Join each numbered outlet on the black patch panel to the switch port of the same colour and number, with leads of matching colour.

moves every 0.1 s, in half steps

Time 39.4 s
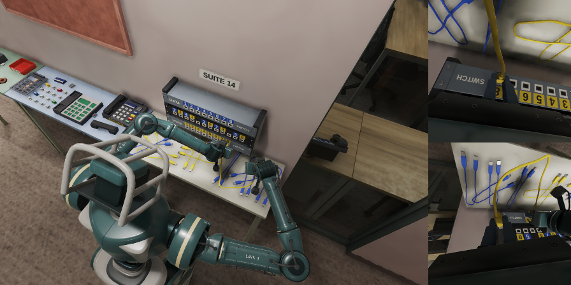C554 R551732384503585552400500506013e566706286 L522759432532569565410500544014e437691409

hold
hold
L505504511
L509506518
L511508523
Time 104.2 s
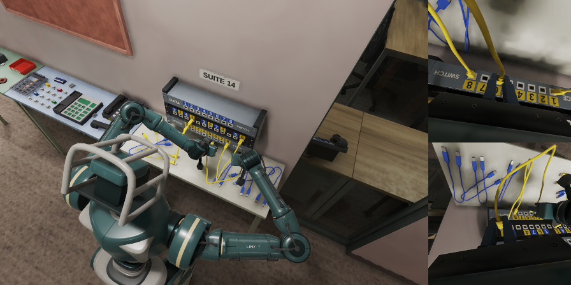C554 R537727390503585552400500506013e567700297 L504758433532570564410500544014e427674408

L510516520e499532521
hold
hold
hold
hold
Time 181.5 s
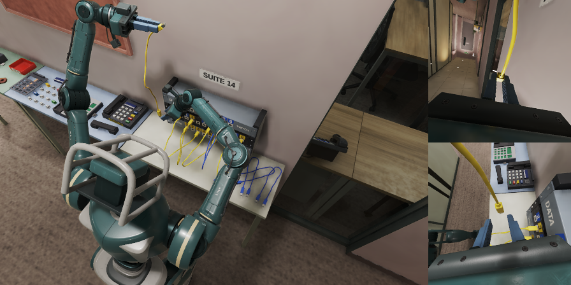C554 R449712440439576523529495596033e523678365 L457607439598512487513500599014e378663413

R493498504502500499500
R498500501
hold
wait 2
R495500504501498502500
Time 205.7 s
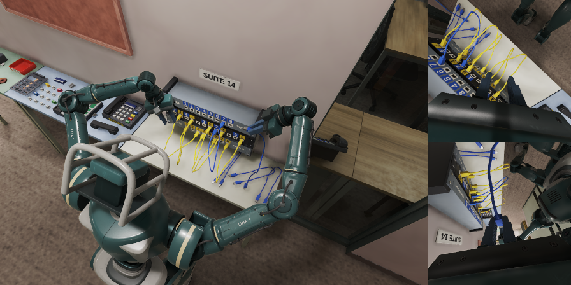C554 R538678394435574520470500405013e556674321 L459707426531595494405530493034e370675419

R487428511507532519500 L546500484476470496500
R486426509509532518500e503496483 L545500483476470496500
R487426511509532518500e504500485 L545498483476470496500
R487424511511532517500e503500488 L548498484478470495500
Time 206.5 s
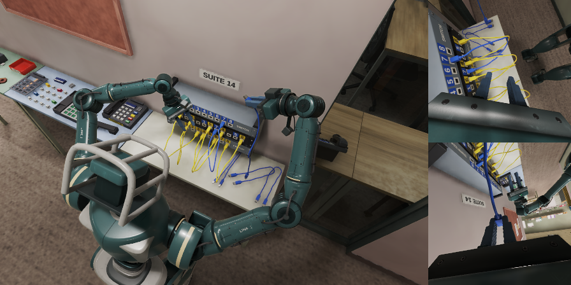C554 R532644399439550561429500429013e556672316 L479706419542588477421523443034e383674421

R484408512519530515500 L551498482478468495500
R482404513519528517500 L555498480478470495500e528494498
R482398513521526516500 L557498479477470498500e533492495
R483394515523522515500 L562498477477470498500e538494495
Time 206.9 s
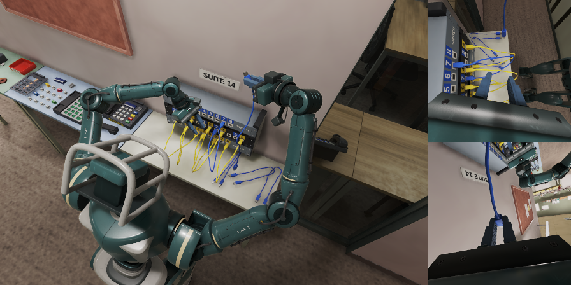C554 R528623402448533579416500445013e552666314 L491706414549583473437512423034e390673421

R481390516526514516500 L567500474476470496500e540498496
R481392516525506515500 L571500472478470495500e543496492
R486414511520500513500 L561500475483476497500
R488440508515500508500 L546498480488484497500
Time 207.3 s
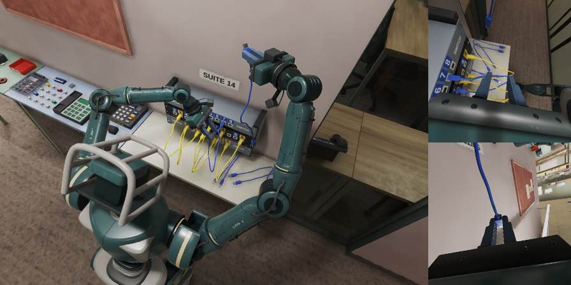C554 R525602404449515585414499448013e544658319 L505706409557577472454501411034e399673419

R495470504 L526498490493492499500
R498490501503500501500 L509500496
R500498500
hold
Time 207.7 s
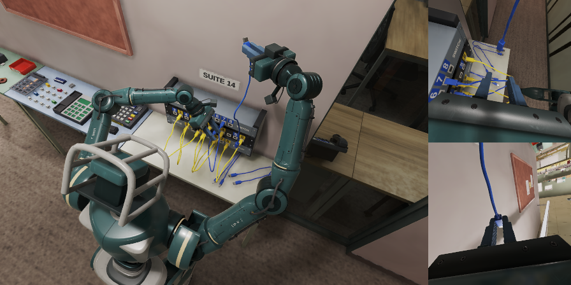C554 R524600405449512585414500449013e543657320 L507706408557577471456500410034e402673419

hold
hold
hold
hold
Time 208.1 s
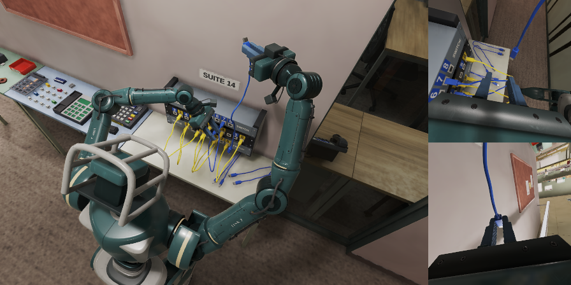C554 R524600405449512585414500448013e543657321 L507706408557577471456500410034e402673419

hold
hold
hold
hold
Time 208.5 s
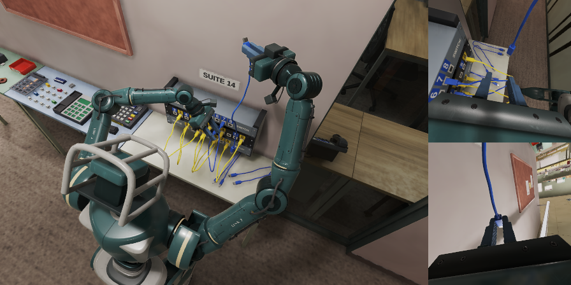C554 R524600405449512585414500448013e543657321 L507706408557577471455500410034e402673419

hold
hold
hold
hold
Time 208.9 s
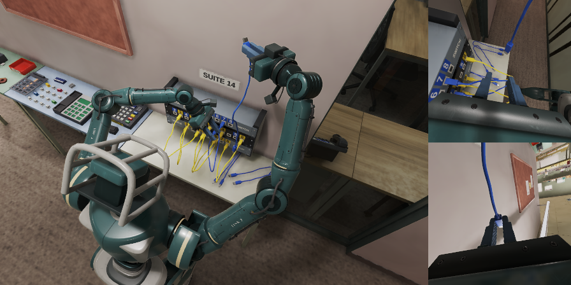C554 R524600405449512585414500448013e543657321 L507706408557577471456500410034e402673419

hold
hold
hold
hold
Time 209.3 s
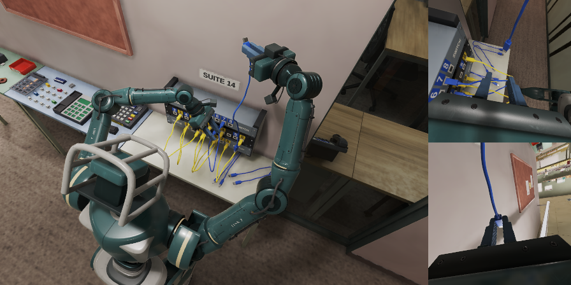C554 R524600405449512585414500448013e543657321 L507706408557577471456500410034e402673419

hold
hold
hold
hold
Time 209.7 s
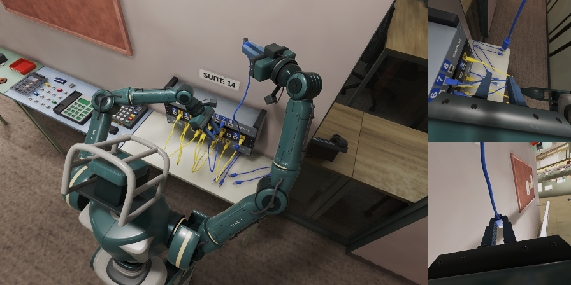C554 R524600405449512585414500448013e543657321 L507706408557577471456500410034e402673419

hold
hold
hold
hold
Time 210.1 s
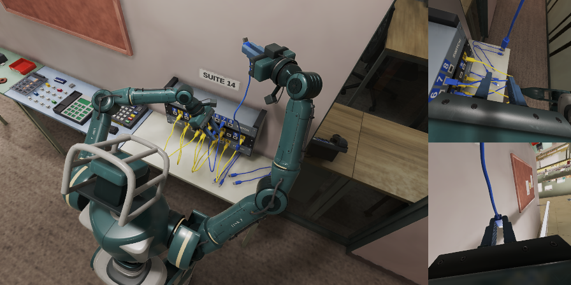C554 R524600405449512585414500448013e543657321 L507706408557577471456500410034e402673419

hold
hold
hold
hold
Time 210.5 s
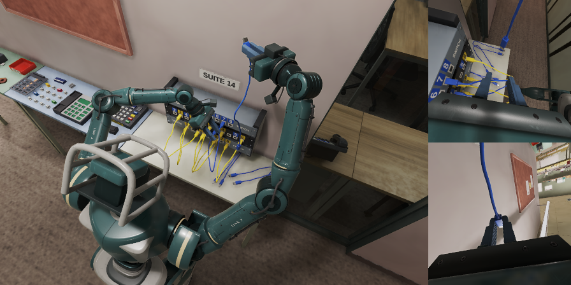C554 R524600405449512585414500448013e543657321 L507706408557577471456500410034e402673419

hold
hold
hold
hold
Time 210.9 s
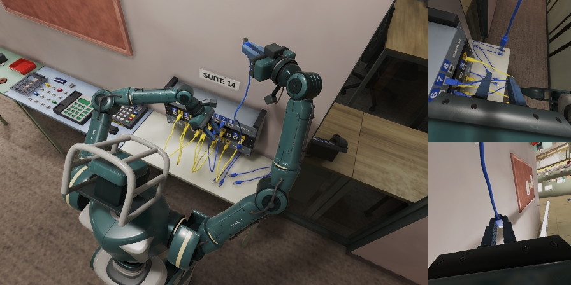C554 R524600405449512585414500448013e543657321 L507706408557577471455500410034e402673419

hold
L515502499499504498500
L528506498501510497500
L538508495501520497500
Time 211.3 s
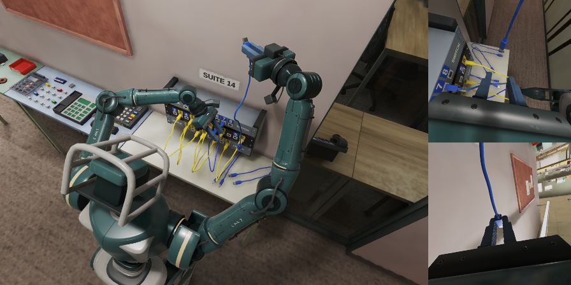C554 R524600405449513585414500449013e543657321 L511707408557576469451501413034e405674419

L540506496503528496500
L538508497502532495500
L536506496502534495500
L536506491502534495500
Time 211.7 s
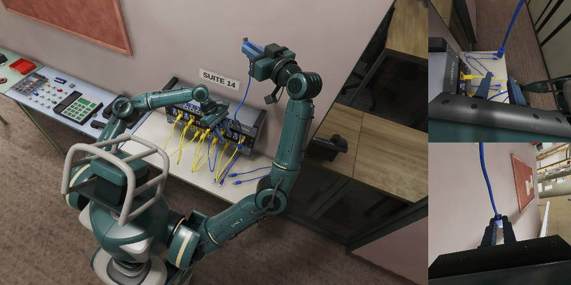C554 R524600405449513585414500449013e543657321 L519708407550575456431503427034e418681417

L538506486500532496500
L532506480500522496500
L525502479501512497500
L514500487
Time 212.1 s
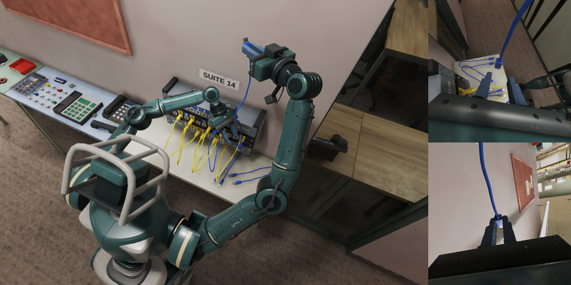C554 R524600405449512585414500448013e543657321 L525709403544574450422505438034e430685412

L506500495500502500500
L500500500
hold
hold
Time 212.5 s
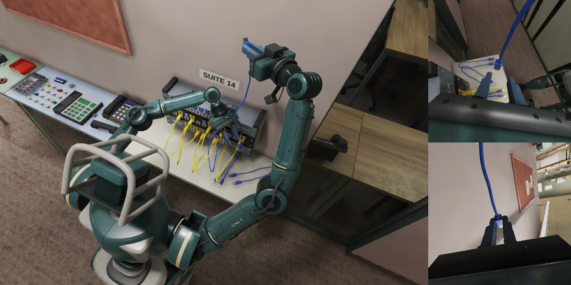C554 R524600405449512585414500448013e543657321 L526709402544574449421505439034e431686412

hold
L511500495
L522502489502498499500
L527506482
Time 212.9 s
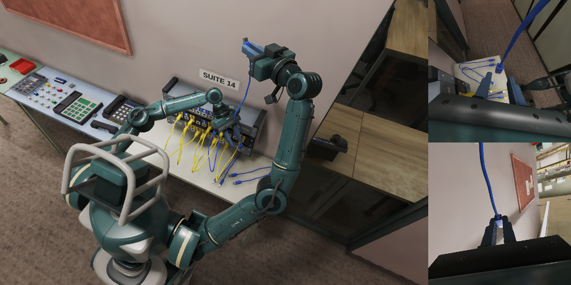C554 R524600405449512585414500449013e543657321 L529709401545574450422506438034e433686410

L525506479
L519506480
L513504485
hold
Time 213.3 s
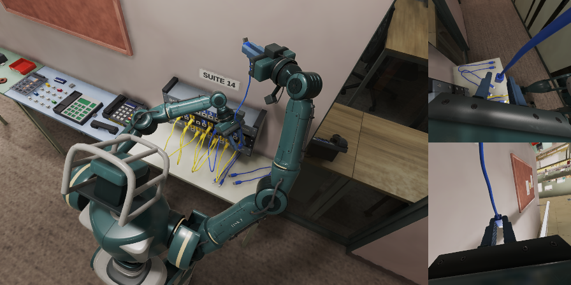C554 R524600405449512585414500448013e543657321 L532710397545574450422506438034e437687407

L502500499
L500500500500498500466
L500500500
hold
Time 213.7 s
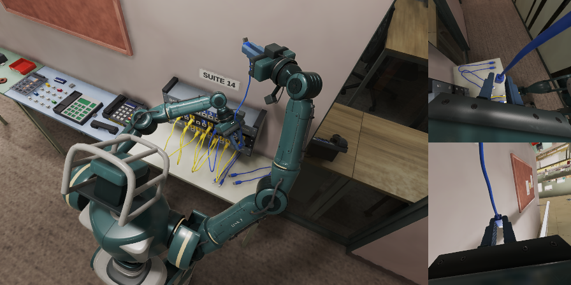C554 R524600405449512585414500448013e543657321 L532710397545574451422506437020e436686408

hold
hold
hold
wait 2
L482502509504502500500
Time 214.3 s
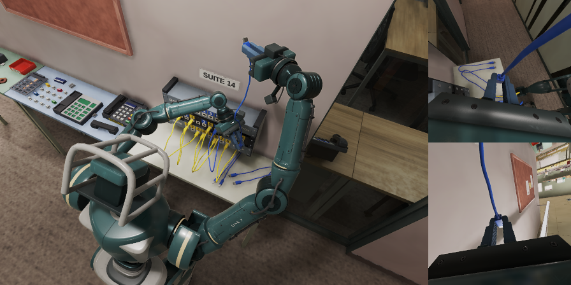C554 R524600405449512585414500448013e543657321 L532710397545574451422506437014e436686408

L462506518509506500500
L442510528517510503500
R498504501 L433512532527514505500
R496518500 L435510532531516505500
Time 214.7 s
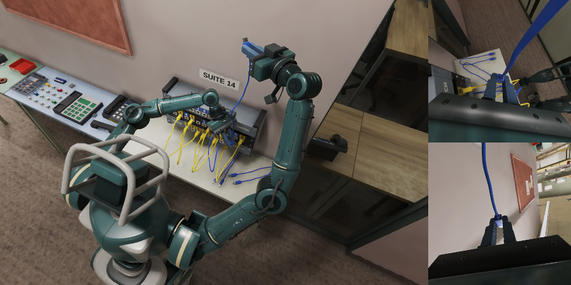C554 R524600405449513585414500448013e543657320 L521712403541581458418512444014e427684414

R492540502497502499500e529522473 L441510529531518505500
R486568503494506496500e538528459 L444510527531518505500
R479590503488510493500e536532456 L448510525532516507500
R475602503482512491500e529526459 L451508524532516507500
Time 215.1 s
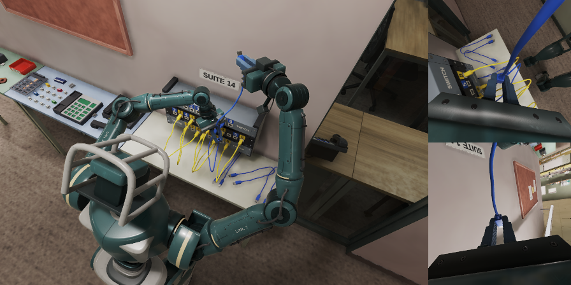C554 R521614406453518587412500452013e550663313 L509714409534590473411521459014e418679417

R475604503480514490500e518518464 L453508523531518505500
R475604503477516489500e509508469 L453508523531518505500
R475604503472518489500e502500477 L455508522533516504500
R475602503472518489500e497494484 L457508521531516505500
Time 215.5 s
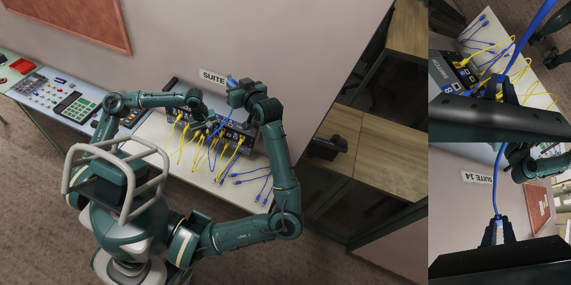C554 R516636407466535587407499463013e553666306 L499716413528596492406526476014e410674417

R476602505471518490500e493490490 L457506521531518505500e464474495
R478600504471520490500e488486499 L455508522531516505500
R477598502470520493500e487482504 L457506521533516504500
R475598503470520493500e483480511 L458508523531516505500
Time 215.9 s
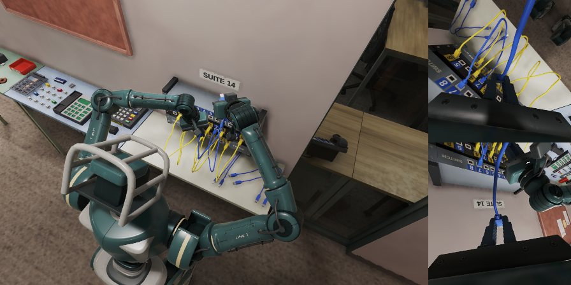C554 R511658407481556581403500478013e551663305 L490718418525596512404526494014e401669417

R478598504471518494500e482478518 L458508523531516505500
R476600505471518496500e480480523 L456510524531518505500
R476602505471518496500e478480528 L457508525531518505500
R475602503472518498500e479482535 L457512525532516507500
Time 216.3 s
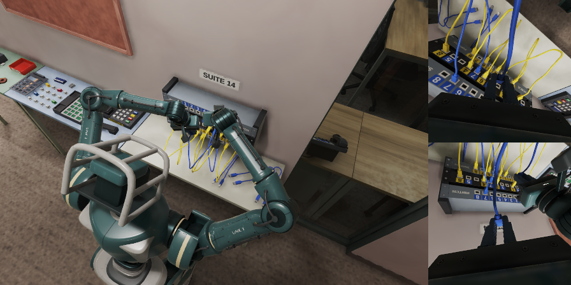C554 R506679409494572569400500492013e547659309 L481719423525592531403522513014e393667416

R477602502475516499500e481484538 L456512528533516504500
R477602502478514500500e482488540 L455514531531516505500
R476596505480512501500e481492543 L454514533531516505500
R482576504485510501500e484496535 L455518535531516505500
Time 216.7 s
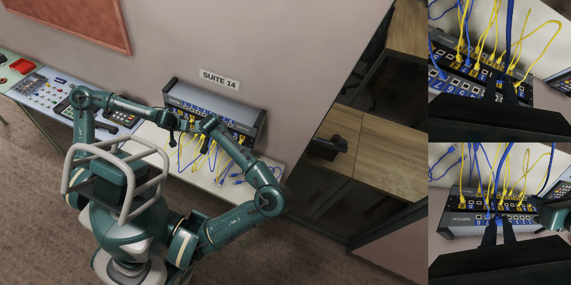C554 R500701410501583556400500503013e543656318 L471722429527583549405514529014e383666416

R487554502491506500500 L456522542531516505500
R493526499 L462530554531516505500
R497508499 L472542565529514504500
L494554570519510502500
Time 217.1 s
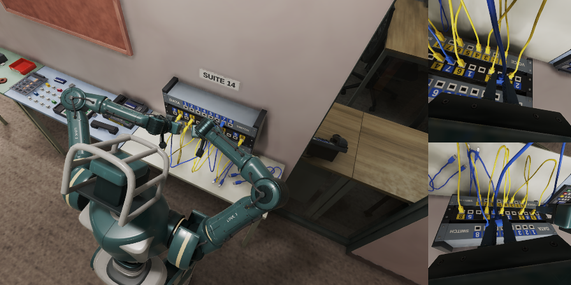C554 R499708410503585553400500506013e541656321 L463729441531571563409503542014e374671418

L516558570510504502500
L524548557e525526519
L519534540e521516512
L510516520
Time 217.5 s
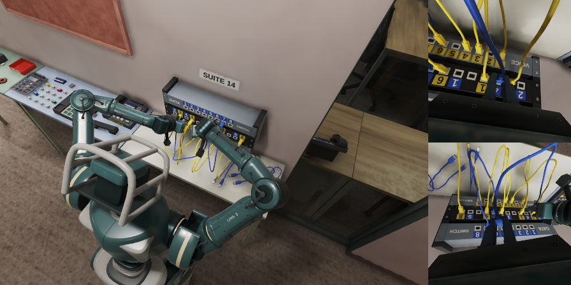C554 R499708410503585553400500506013e541656321 L466739453531569566410500543014e378677422

hold
hold
hold
hold
L504500507500502500500
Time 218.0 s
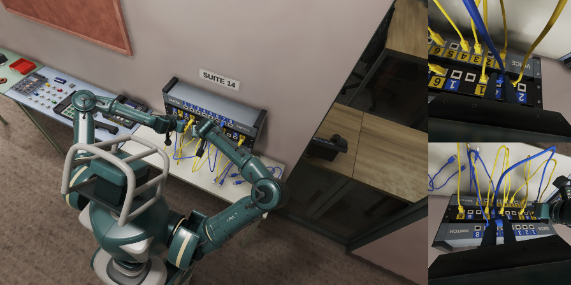C554 R499708410503585553400500506013e541656321 L467740454532569566410500544014e379677422

L509500514
L508500516
L505500511
L504500509
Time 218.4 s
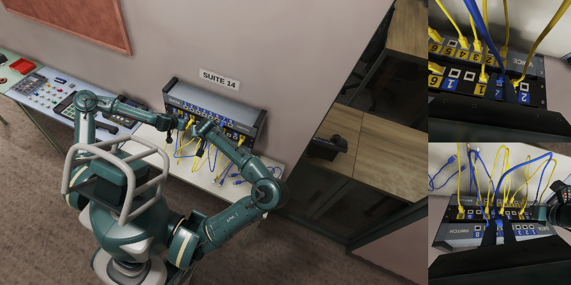C554 R499708410503585553400500506013e541656321 L468740456532569565410500544014e380678423

L505500511
L505500511
L505500511
hold
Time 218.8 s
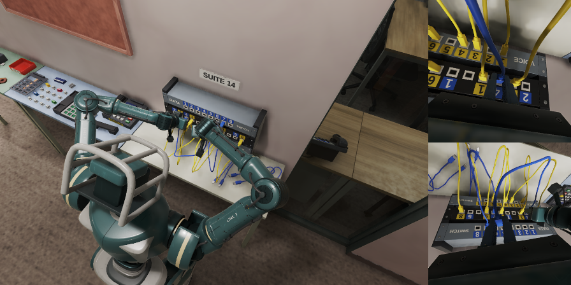C554 R499708410503585553400500506013e541656321 L469740458532569565410500544014e380679423

L503500505
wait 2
L508504512
L511506517
L512508521
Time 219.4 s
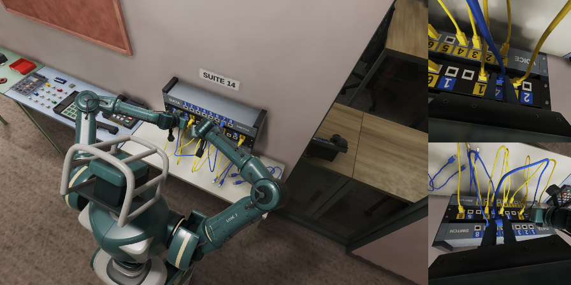C554 R498708409503585553400500506013e541656321 L470740459532569565410500544014e381679423

L511510523
R502502504498500501500
L510512522
hold
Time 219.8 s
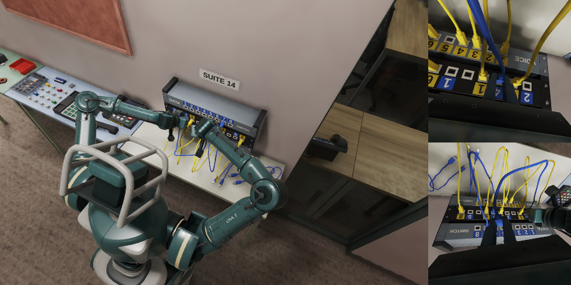C554 R498708409503585553400500506013e541656321 L470740459531569565410500544014e381679423

hold
R493498517500502500500 L506506513e502496499
R482490531500506500500 L502500504500502500510
R464478544498516501500 L503498501500502500508
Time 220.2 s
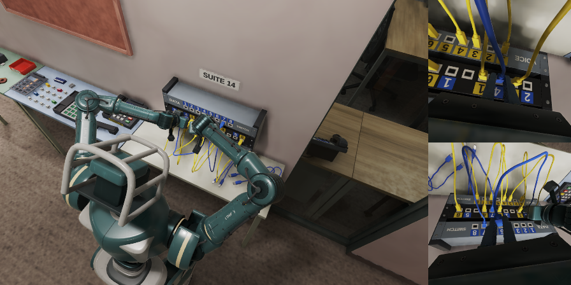C554 R496706413505585552400500509013e539654324 L470740460532569565410499544022e381678423

R451472555500524500500
R450480562500528500500e415474564 L498492496
R459496567500530500500 L494484492
R481522567502530499500 L482464471496504502500
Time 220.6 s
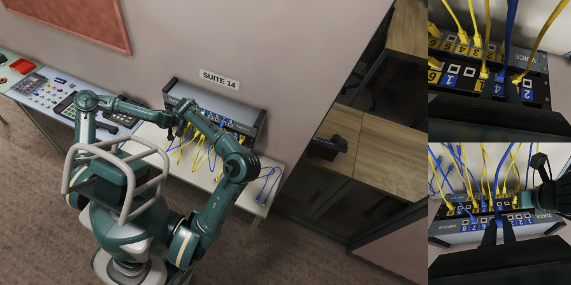C554 R486703427516586549405500530013e522650337 L469737458532569565411499545022e381678423

R502546564502528499500 L466444452493510504500
R515562557500524500500 L449438449487516506500e425472470
R521566552500518500500 L432444457484518508504
R519554540 L423452469483522511500
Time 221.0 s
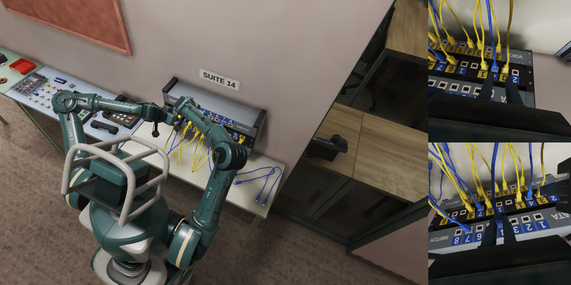C554 R489716439524586546411500545013e515655350 L457725448536576554416500555026e366673417

R514536524502502499500e496514520 L417456476484524512500
R506518513e495504509 L413460482484524512500
L409462487483522515500
L406466490485522514500
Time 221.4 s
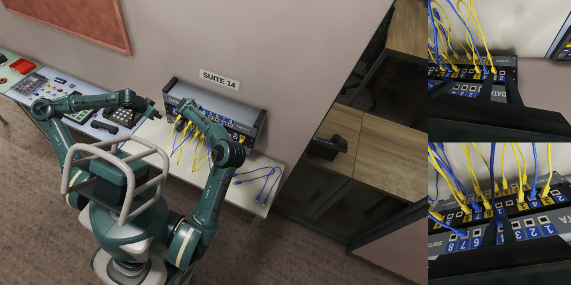C554 R491720441524585546411500545013e514657353 L438716445536585539427500568026e347678410

R502500499 L406466490486520513500
L404466491490516512500
L408466494493512508500
L428476493495506504500e462522472
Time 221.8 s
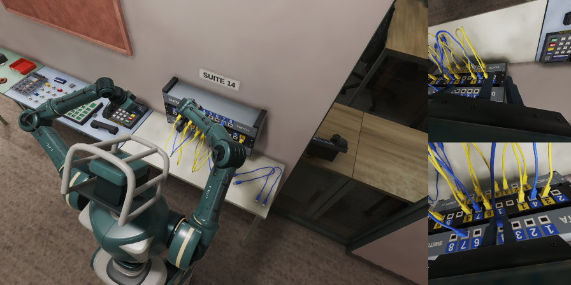C554 R491720441524585547411500545013e514657353 L419709443534589529435500576026e335685404

L449484496
L473492500
L491498500
L500500500
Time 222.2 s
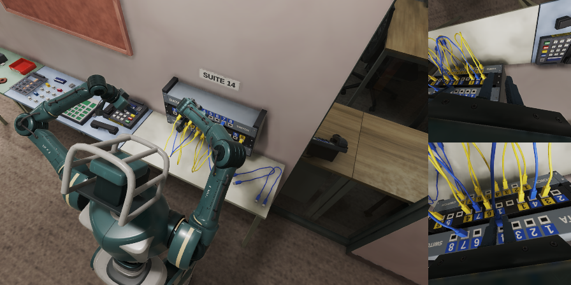C554 R491720441524585546411500545013e514657353 L414708442534590528435500576026e331687401

hold
hold
R503502505498500501500
R506502513
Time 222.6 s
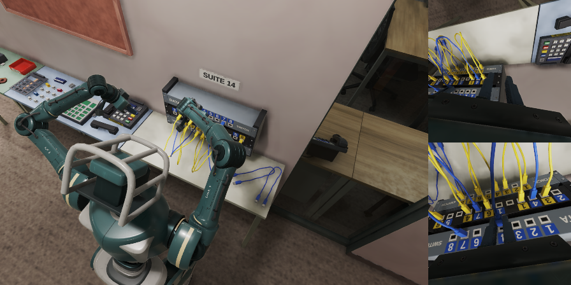C554 R491720442524586546411500545013e514657353 L414708442533590529435500576026e331687401

R506502513
R505500511
R505500511
R505500511
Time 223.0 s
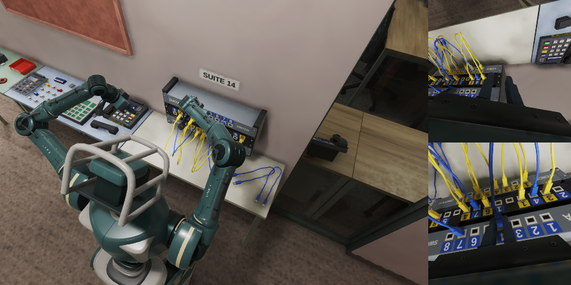C554 R493720445524586546411500545013e514659355 L414708442533590529435500576026e331687401

R505500511
R505502511
R504502509
hold
hold
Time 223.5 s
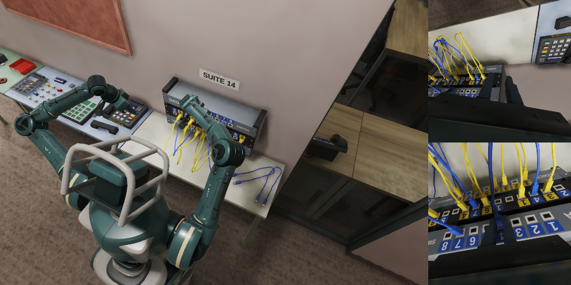C554 R493720446524586545411500545013e514660356 L414708442533590529435500576026e331687401

R506504513
R509506518
R511508523
R511510522
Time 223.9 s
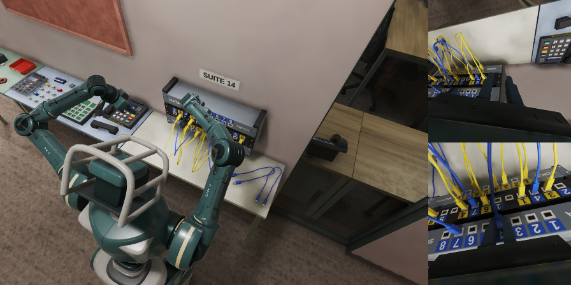C554 R494720447524586545411501545013e514661357 L414707442534590529435500576026e331687401

R512512521
R512512521503500501500 L501504506498500501500
hold
hold
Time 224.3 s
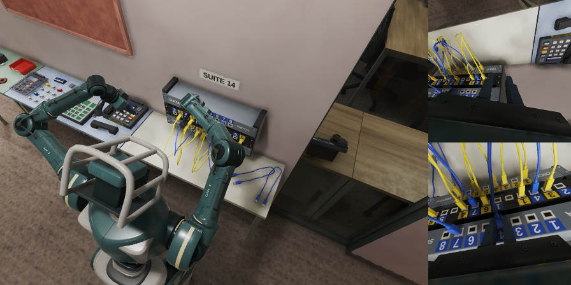C554 R494720447523586545411500545013e514662357 L414707441533590529435500576026e331687401

R506506513
R502502504503500501510e496490493
R500500500502500499508e496490493
hold
